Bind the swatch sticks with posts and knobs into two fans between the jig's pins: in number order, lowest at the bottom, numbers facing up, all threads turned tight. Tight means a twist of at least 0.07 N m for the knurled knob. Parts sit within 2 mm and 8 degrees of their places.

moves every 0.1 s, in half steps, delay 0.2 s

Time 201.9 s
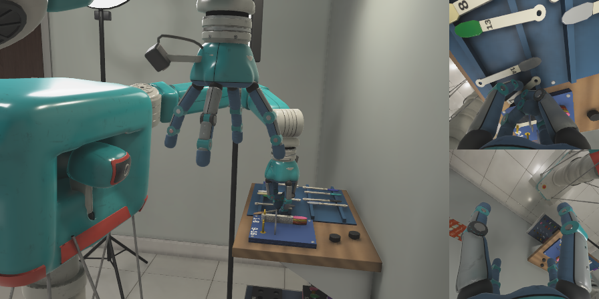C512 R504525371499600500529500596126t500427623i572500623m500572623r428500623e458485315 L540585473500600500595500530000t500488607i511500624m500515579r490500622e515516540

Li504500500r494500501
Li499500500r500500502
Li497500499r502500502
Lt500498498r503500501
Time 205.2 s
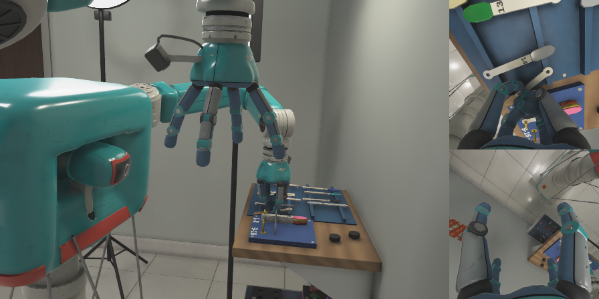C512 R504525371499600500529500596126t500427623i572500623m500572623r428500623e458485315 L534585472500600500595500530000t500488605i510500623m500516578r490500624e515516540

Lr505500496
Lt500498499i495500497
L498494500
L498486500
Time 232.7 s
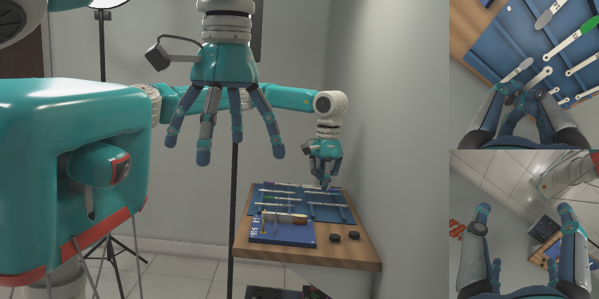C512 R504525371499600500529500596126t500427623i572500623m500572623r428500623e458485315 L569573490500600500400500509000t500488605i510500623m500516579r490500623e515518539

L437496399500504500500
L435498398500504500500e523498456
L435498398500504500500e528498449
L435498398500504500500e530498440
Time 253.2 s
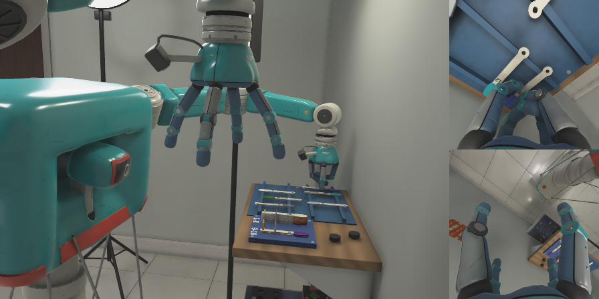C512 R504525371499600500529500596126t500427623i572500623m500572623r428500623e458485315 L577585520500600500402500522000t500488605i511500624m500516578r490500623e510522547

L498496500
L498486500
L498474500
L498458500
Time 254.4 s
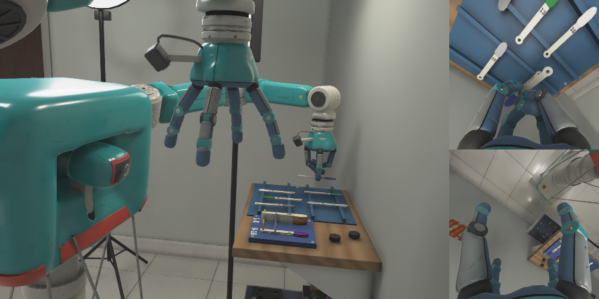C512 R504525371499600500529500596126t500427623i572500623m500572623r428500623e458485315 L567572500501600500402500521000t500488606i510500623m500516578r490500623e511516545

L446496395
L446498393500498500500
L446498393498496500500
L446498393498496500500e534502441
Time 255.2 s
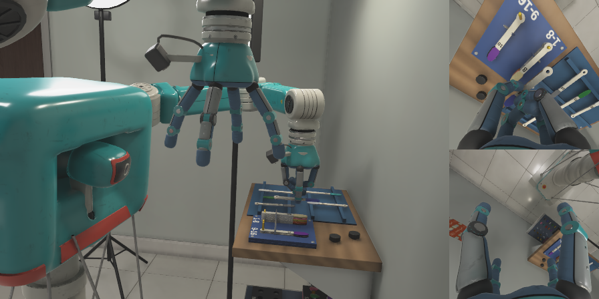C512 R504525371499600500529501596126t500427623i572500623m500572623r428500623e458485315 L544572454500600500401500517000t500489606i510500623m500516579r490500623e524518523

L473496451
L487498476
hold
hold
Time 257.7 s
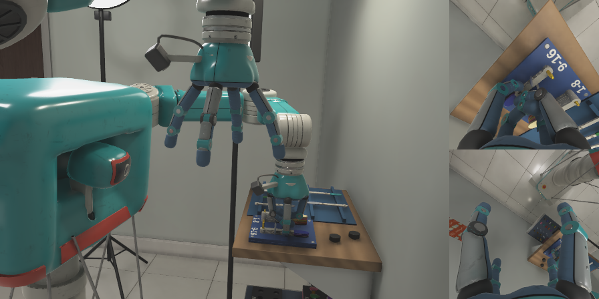C512 R504525371499600500529500596126t500427623i572500623m500572623r428500623e458485315 L538584441500600500401500515000t500488606i510500623m500516578r490500623e527525513

Lt500497497i509500500r491500500
Lr491500499
Li505500500r495500500
Lt500497497i499500501r501500501
Li497500500
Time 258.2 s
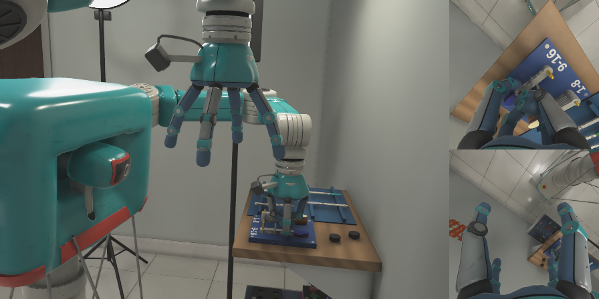C512 R504525371499600500529500596126t500427623i572500623m500572623r428500623e458485315 L538584441500600500401500515000t500488606i517500623m500516578r482500622e527525513

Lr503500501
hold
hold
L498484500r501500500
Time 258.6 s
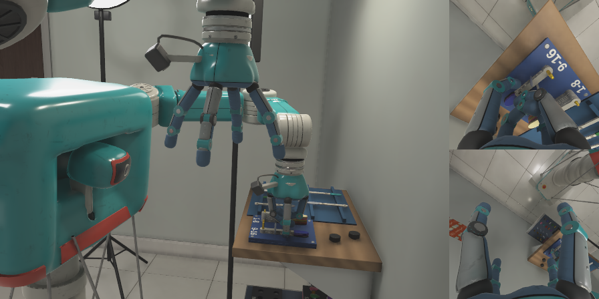C512 R504525371499600500529500596126t500427623i572500623m500572623r428500623e458485315 L538584441500600500401500515000t500488605i515500623m500516578r484500623e527525513

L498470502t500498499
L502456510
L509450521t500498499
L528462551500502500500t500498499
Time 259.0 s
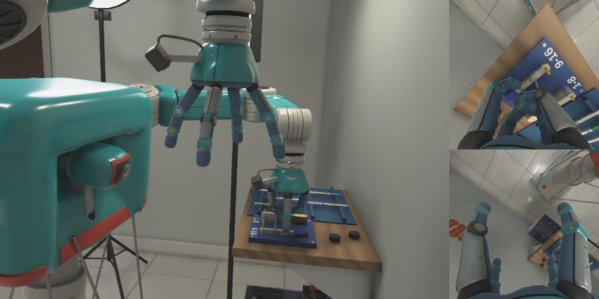C512 R504525371499600500529500596126t500427623i572500623m500572623r428500623e458485315 L538579442500600500401500515000t500488606i515500623m500516578r485500623e527522514

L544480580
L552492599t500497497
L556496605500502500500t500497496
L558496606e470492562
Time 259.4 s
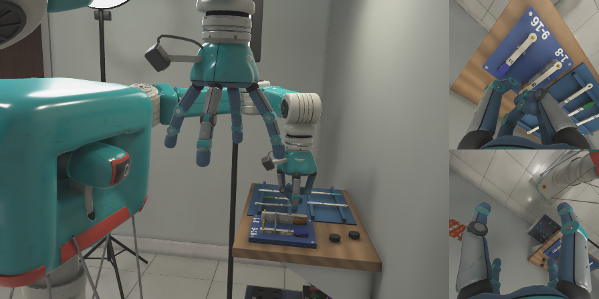C512 R504525371499600500529500596126t500427623i572500623m500572623r428500623e458485315 L547574457500600500401500516000t500489607i515500623m500516579r485500623e523519526

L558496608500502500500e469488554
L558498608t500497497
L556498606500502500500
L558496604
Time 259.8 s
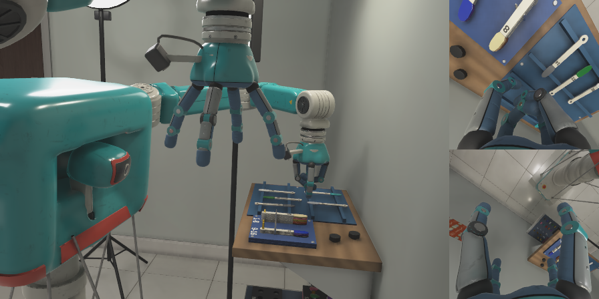C512 R504525371499600500529500596126t500427623i572500623m500572623r428500623e458485315 L560574480500600500401500517000t500488605i515500623m500516578r485500623e516517538

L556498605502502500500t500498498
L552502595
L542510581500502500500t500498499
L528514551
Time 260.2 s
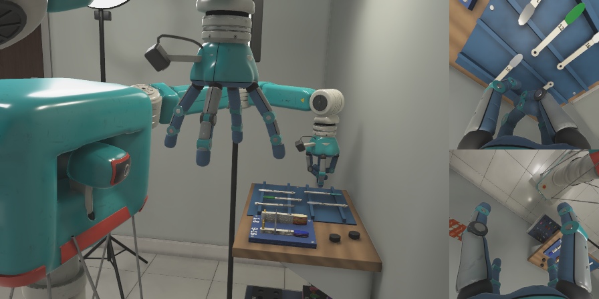C512 R504524371499600500529500596126t500427623i572500623m500572623r428500623e458485315 L572574502500600500402500518000t500488605i515500623m500516578r485500623e513518543

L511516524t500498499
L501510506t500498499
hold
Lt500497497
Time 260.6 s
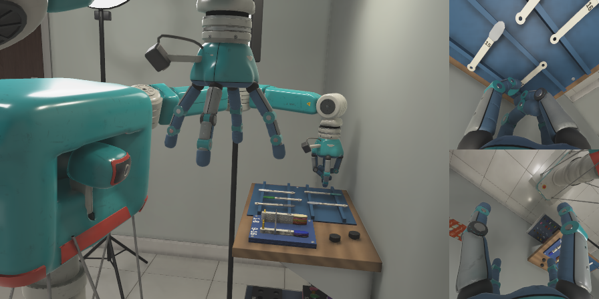C512 R504525371499600500529500596126t500427623i572500623m500572623r428500623e458485315 L576578509500600500402500519000t500489607i515500623m500516578r485500623e513520543

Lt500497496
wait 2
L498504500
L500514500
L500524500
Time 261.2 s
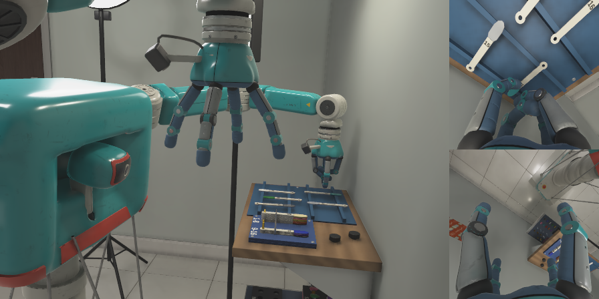C512 R504525371499600500529500596126t500427623i572500623m500572623r428500623e458485315 L576578509500600500402500519000t500488605i515500623m500516578r485500623e513520543

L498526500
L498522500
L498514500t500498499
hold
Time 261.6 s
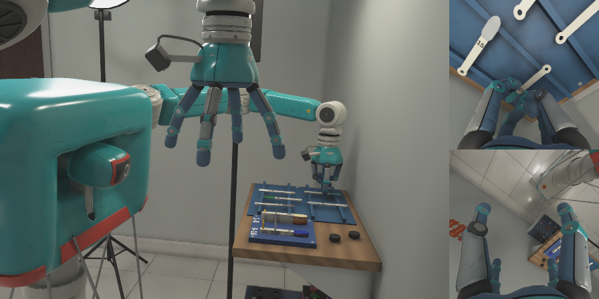C512 R504525371499600500529500596126t500427623i572500623m500572623r428500623e458485315 L576584509500600500402500519000t500488605i515500623m500516578r485500623e513522543

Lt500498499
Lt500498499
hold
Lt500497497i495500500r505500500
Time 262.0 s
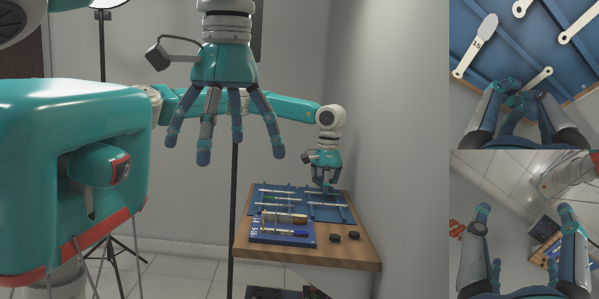C512 R504525371499600500529500596126t500427623i572500623m500572623r428500623e458485315 L576585509500600500402500519000t500489607i515500623m500516578r485500623e513523543

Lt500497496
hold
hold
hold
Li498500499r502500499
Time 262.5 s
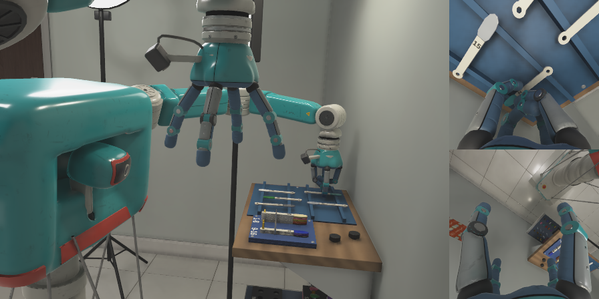C512 R504525371499600500529500596126t500427623i572500623m500572623r428500623e458485315 L576585509500600500402500519000t500488605i511500623m500516578r489500624e513523543

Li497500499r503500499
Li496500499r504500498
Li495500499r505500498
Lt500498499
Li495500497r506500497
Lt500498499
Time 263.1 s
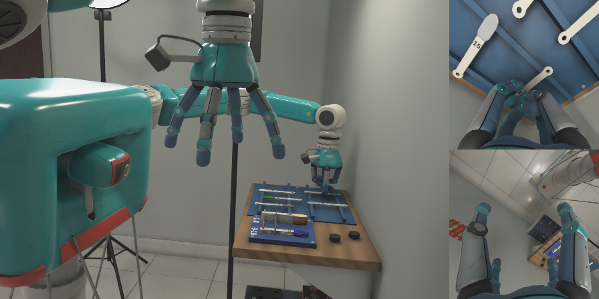C512 R504525371499600500529500596126t500427623i572500623m500572623r428500623e458485315 L576585509500600500402500519000t500488605i510500624m500516578r490500623e513523543

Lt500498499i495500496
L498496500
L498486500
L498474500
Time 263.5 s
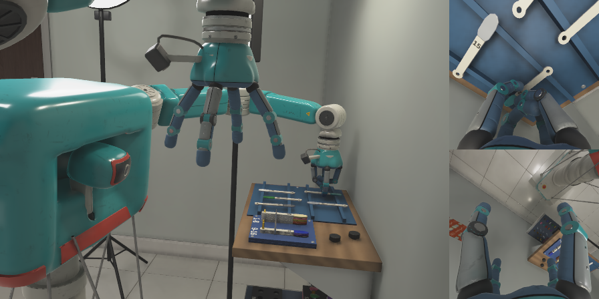C512 R504525371499600500529500596126t500427623i572500623m500572623r428500623e458485315 L576585509500600500402500519000t500489607i510500623m500516579r490500623e513523543

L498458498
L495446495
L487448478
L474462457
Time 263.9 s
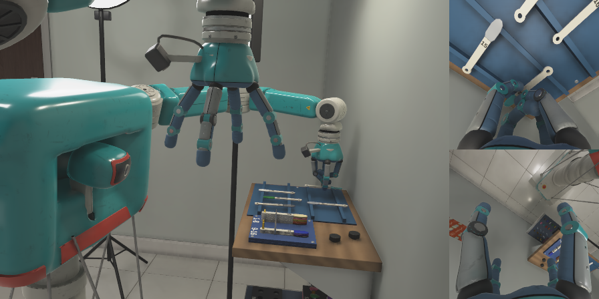C512 R504525371499600500529500596126t500427623i572500623m500572623r428500623e458485315 L576577509500600500402500519000t500489607i510500623m500516578r490500623e512520543

L458478427e503484493
L447490405
L440496394500498500500
L440498392
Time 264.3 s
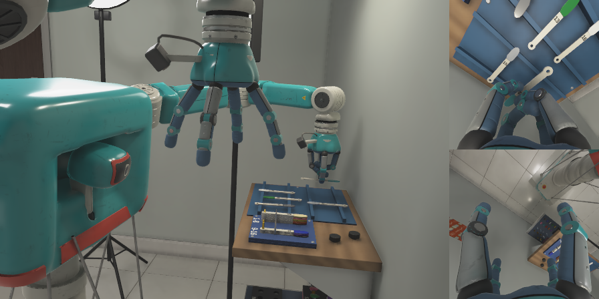C512 R504524371499600500529500596126t500427623i572500623m500572623r428500623e458484315 L568572494500600500402500519000t500488607i510500623m500516578r490500623e513517542

L440498392500498500500
L440498394
L440498392500498500500
L440498394e533498435
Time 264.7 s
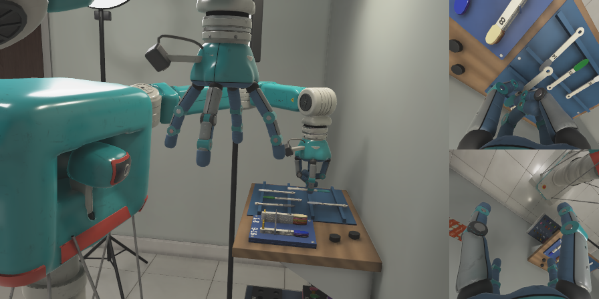C512 R504525371499600500529500596126t500427623i572500623m500572623r428500623e458485315 L555572471500600500402500517000t500488607i510500623m500516578r490500623e519518534

L440498394498498500500
L443496400498498500500
L454498422
L468498448
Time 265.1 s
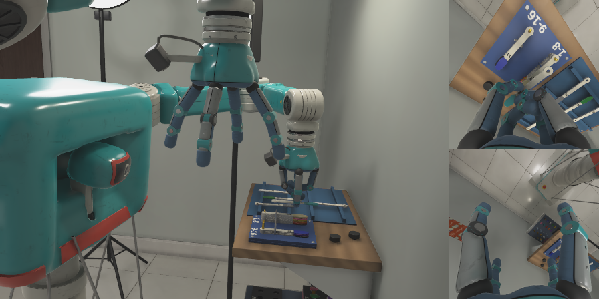C512 R504525371499600500529500596126t500427623i572500623m500572623r428500623e458485315 L542572449500600500401500516000t500489607i510500623m500516579r490500623e525518519

L484498475
L494496493
hold
hold
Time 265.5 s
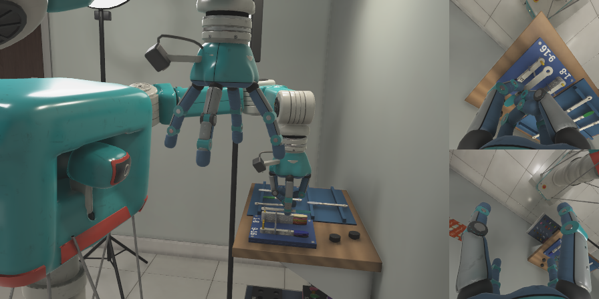C512 R504525371499600500529500596126t500427623i572500623m500572623r428500623e458485315 L538572441500600500401500516000t500488607i510500623m500516578r490500623e527518513

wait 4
L498502500
L498510500500498500500
L496518501
L496522501
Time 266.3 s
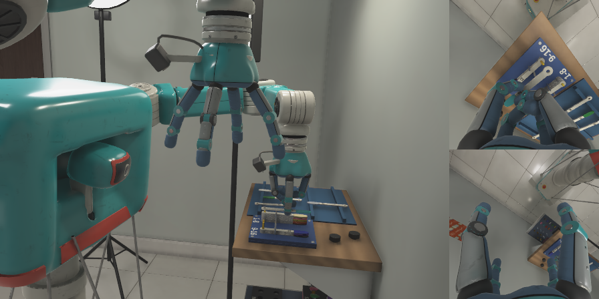C512 R504525371499600500529500596126t500427623i572500623m500572623r428500623e458485315 L538573441500600500401500516000t500489607i510500623m500516578r490500623e527519513

L498522498
L498520500
L498520500
L498522500
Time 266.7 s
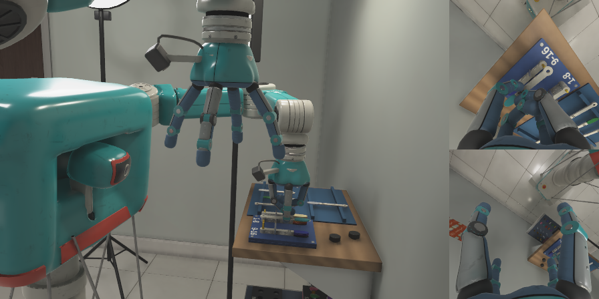C512 R504525371499600500529500596126t500427623i572500623m500572623r428500623e458485315 L538578441500600500401500515000t500489607i510500623m500516578r490500623e527522513

L498518500
L500512500
hold
L498500500
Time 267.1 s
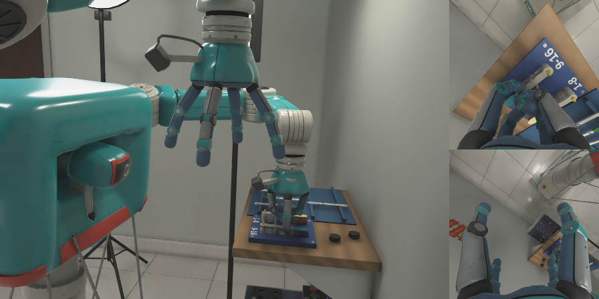C512 R504525371499600500529500596126t500427623i572500623m500572623r428500623e458485315 L538583441500600500401500515000t500488607i510500623m500516578r490500623e527524513

hold
hold
hold
Li508500500r492500500
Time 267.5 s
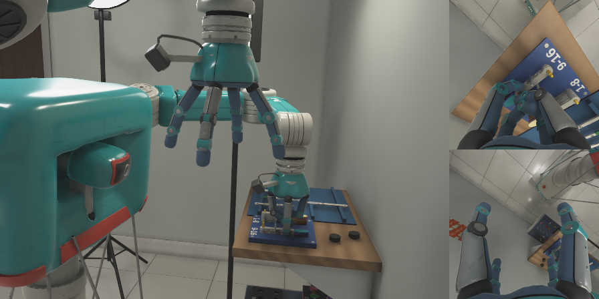C512 R504525371499600500529500596126t500427623i572500623m500572623r428500623e458485315 L538583441500600500401500515000t500488607i510500623m500516578r490500623e527524513

Lt500497497i509500500r491500500
Lt500497496
Lr495500500
Li499500500r501500500
Lt500497497
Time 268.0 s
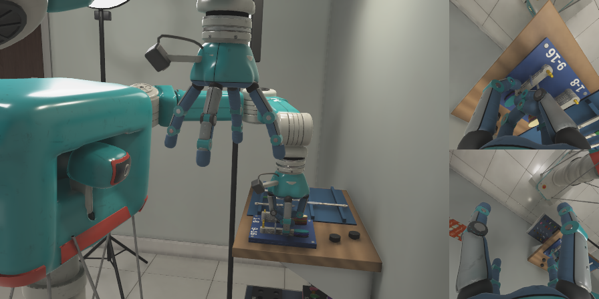C512 R504525371499600500529500596126t500427623i572500623m500572623r428500623e458485315 L538583441500600500401500515000t500488606i518500622m500516578r483500623e527524513

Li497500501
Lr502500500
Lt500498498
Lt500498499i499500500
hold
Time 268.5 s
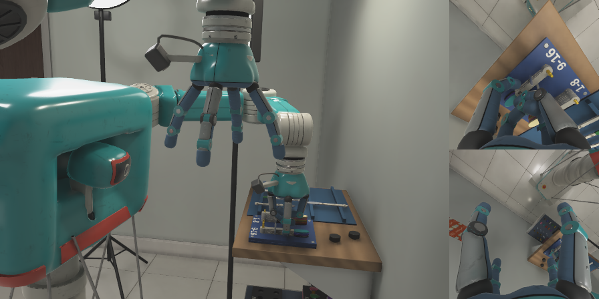C512 R504525371499600500529500596126t500427623i572500623m500572623r428500623e458485315 L538583441500600500401500515000t500488605i515500623m500516578r485500623e527524513

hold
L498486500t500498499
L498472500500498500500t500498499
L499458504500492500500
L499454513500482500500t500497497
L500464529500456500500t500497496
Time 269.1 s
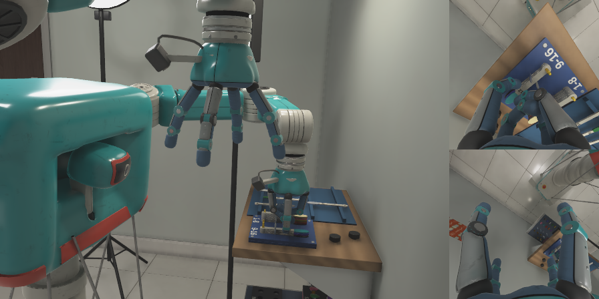C512 R504525371499600500529500596126t500427623i572500623m500572623r428500623e458485315 L538580441500600500401500514000t500489607i515500623m500516578r485500623e527522513

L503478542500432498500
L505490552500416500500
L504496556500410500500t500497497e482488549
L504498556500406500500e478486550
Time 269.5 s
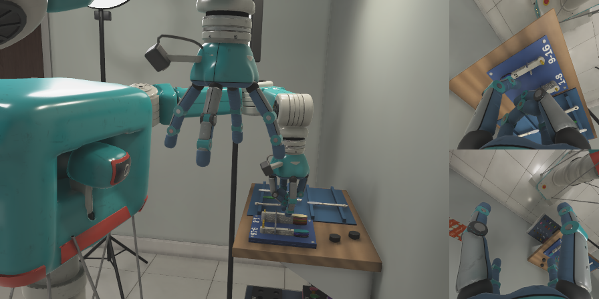C512 R504525371499600500529500596126t500427623i572500623m500572623r428500623e458485315 L539574448500600500403500476000t500488605i515500623m500516578r485500623e525519521

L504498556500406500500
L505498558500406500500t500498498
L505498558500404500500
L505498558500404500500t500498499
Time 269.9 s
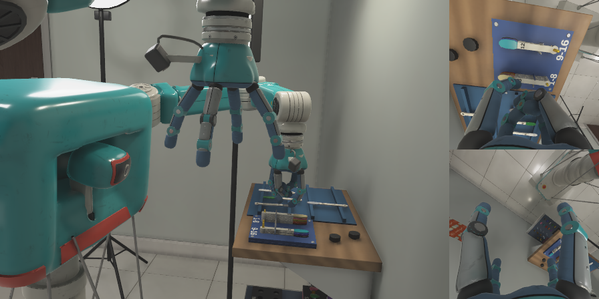C512 R504525371499600500529500596126t500427623i572500623m500572623r428500623e458485315 L540574460500600500441500419000t500488605i515500623m500516578r485500623e520516531

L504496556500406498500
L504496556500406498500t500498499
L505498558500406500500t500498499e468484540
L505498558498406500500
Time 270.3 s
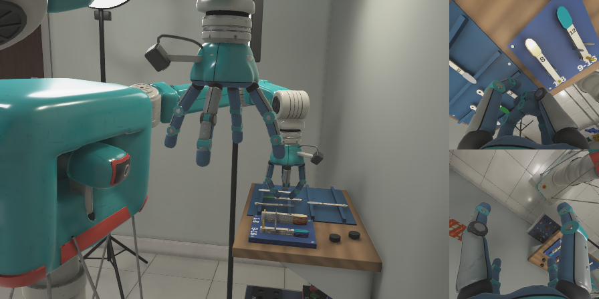C512 R504525371499600500529500596126t500427623i572500623m500572623r428500623e458485315 L541574473500600500508500400000t500488606i515500623m500516578r485500623e514515541

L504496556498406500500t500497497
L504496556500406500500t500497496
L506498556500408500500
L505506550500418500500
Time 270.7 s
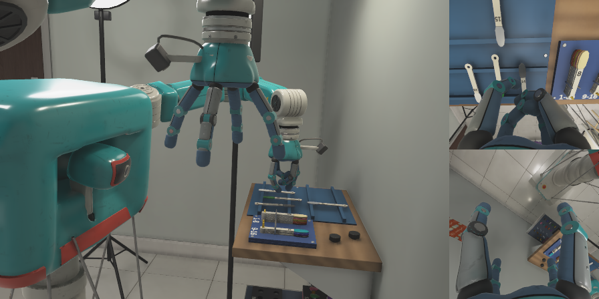C512 R504524371499600500529500596126t500427623i572500623m500572623r428500623e458485315 L543574485500600499571500429000t500488606i515500623m500516578r485500623e506512549

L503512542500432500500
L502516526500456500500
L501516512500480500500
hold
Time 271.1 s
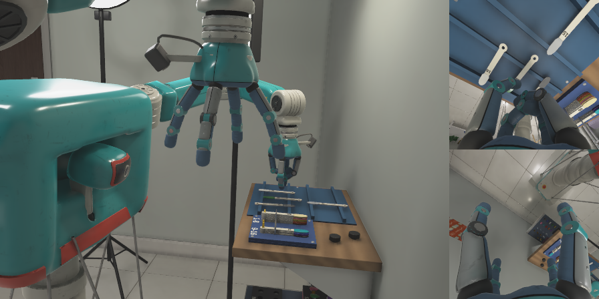C512 R504524371499600500529500596126t500427623i572500623m500572623r428500623e458485315 L544576495500600500598500478000t500488605i515500623m500516578r485500623e502512553

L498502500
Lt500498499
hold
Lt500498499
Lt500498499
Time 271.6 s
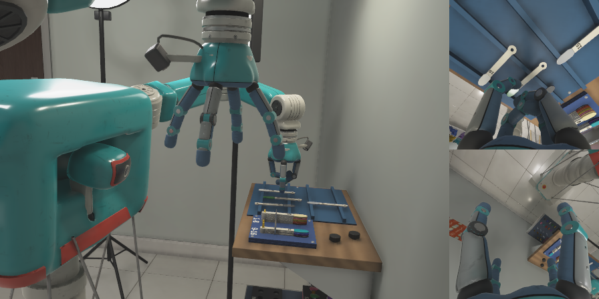C512 R504525371499600500529500596126t500427623i572500623m500572623r428500623e458485315 L544578496500600500598500483000t500488606i515500623m500516578r485500623e502512554

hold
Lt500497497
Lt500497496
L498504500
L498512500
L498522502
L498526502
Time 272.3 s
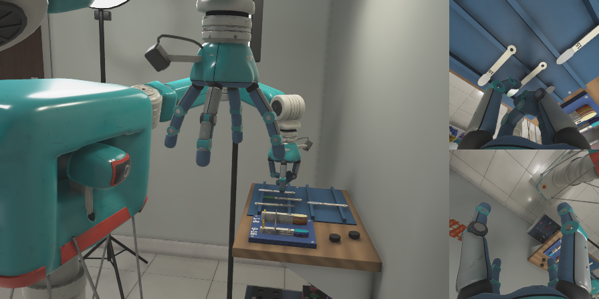C512 R504525371499600500529500596126t500427623i572500623m500572623r428500623e458485315 L544579496500600500598500482000t500488605i515500623m500516578r485500623e502513554

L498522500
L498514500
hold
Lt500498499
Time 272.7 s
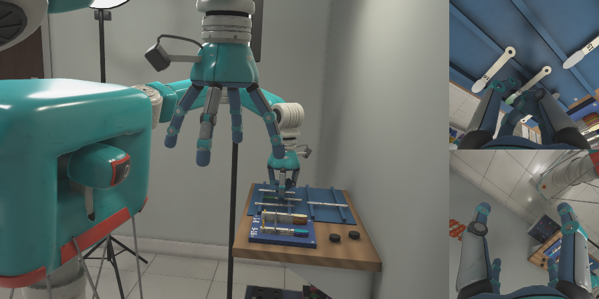C512 R504525371499600500529500596126t500427623i572500623m500572623r428500623e458485315 L544584496500600500598500482000t500488605i515500623m500516578r485500623e502515553

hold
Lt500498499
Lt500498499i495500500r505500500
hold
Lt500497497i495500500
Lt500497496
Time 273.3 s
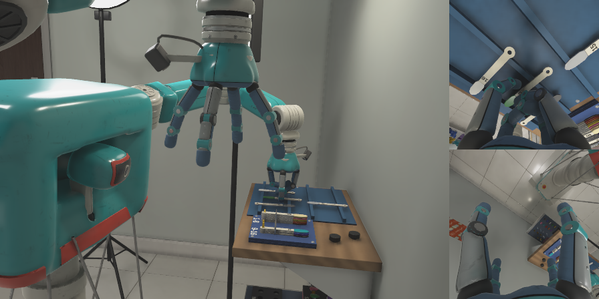C512 R504525371499600500529500596126t500427623i572500623m500572623r428500623e458485315 L544585496500600500598500482000t500489607i514500624m500516578r486500623e502515553

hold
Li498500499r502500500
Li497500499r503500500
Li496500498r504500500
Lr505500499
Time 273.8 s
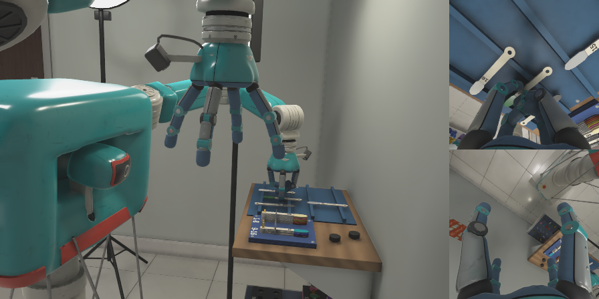C512 R504525371499600500529500596126t500427623i572500623m500572623r428500623e458485315 L544585496500600500598500482000t500488605i511500624m500516578r489500624e502515553

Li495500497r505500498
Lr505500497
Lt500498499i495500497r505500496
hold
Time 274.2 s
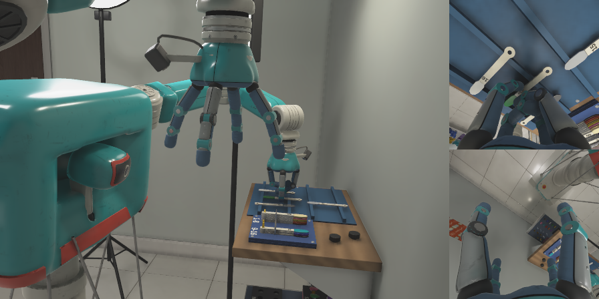C512 R504525371499600500529500596126t500427623i572500623m500572623r428500623e458485315 L544585496500600500598500482000t500488605i510500623m500516578r490500624e502515553

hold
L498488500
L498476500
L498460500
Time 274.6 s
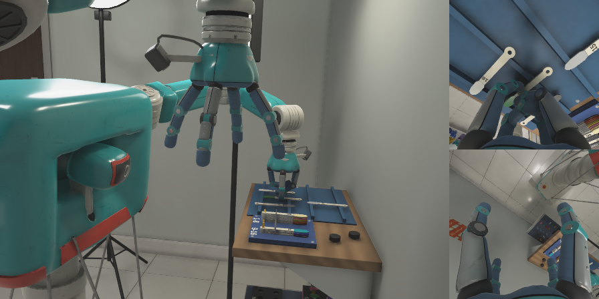C512 R504525371499600500529500596126t500427623i572500623m500572623r428500623e458485315 L544584496500600500598500482000t500488606i510500623m500516578r490500623e502514554

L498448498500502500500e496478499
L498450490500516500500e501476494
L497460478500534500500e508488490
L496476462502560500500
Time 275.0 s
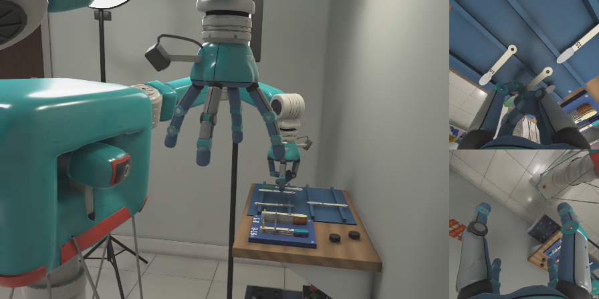C512 R504524371500600500529500596126t500427623i572500623m500572623r428500623e458484315 L544575495500600500597500478000t500488606i510500623m500516578r490500623e501510553

L495488450502582500500
L492496444500592500500
L492498442500594500500
L493498442500596500500
